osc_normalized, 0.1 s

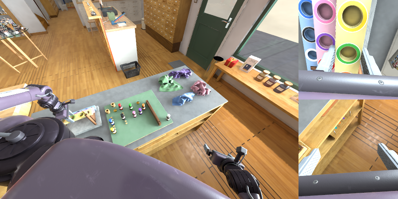R 369 -259 193, 64 0 -77, 1 -100 0, 110. L 192 676 143, 1 -1 -100, -65 -76 0, 46. Base. Camera 120 34 792, 56 25 -79, 41 -91 0

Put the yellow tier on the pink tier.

[0.000, 0.000, 0.000, 0.000, 0.000, 0.000, -1.00, 0.001, -0.002, -0.013, 0.000, 0.000, 0.000, 0.34, 0.000, 0.000, 0.000]
